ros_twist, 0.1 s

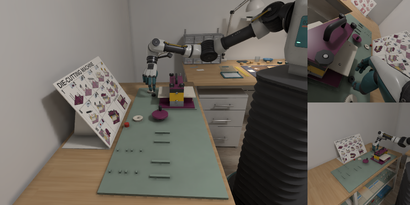R 474 -521 66, 0 0 -100, 60 80 0, 34, tips 15 23 124, 24 71 125, 6 72 125, -10 40 66, -21 39 60. Base. Camera 883 386 455, -37 -82 -44, -90 43 -4

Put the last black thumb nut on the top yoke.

twist: {linear: {x: 0.003, y: -0.003, z: -0.001}, angular: {x: 0.00, y: 0.04, z: 0.02}}
gripper: {position: 0.034}
thumb: {thumb_x: 0.000, thumb_y: 0.000, thumb_z: 0.000}
index: {index_x: 0.000, index_y: 0.000, index_z: 0.000}
middle: {middle_x: 0.000, middle_y: 0.000, middle_z: 0.000}
ring: {ring_x: 0.000, ring_y: 0.000, ring_z: 0.000}
little: {little_x: 0.000, little_y: 0.000, little_z: 0.000}
cmd_vel: {linear: {x: 0.000, y: 0.000}, angular: {z: 0.00}}
